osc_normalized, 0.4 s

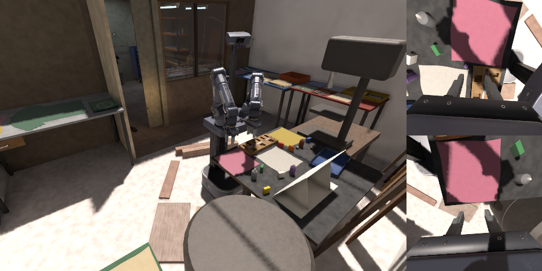R 413 -390 1008, 0 0 -100, 100 0 0, 46. L 424 -192 1009, 0 0 -100, -100 0 0, 46. Base. Camera 1279 -1209 1759, -71 49 -51, 57 82 0

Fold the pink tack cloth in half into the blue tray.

[-0.017, -0.011, -0.371, -0.001, -0.001, -0.025, 0.17, -0.022, -0.038, -0.375, 0.000, -0.003, -0.025, 0.16, 0.000, 0.000, 0.000]
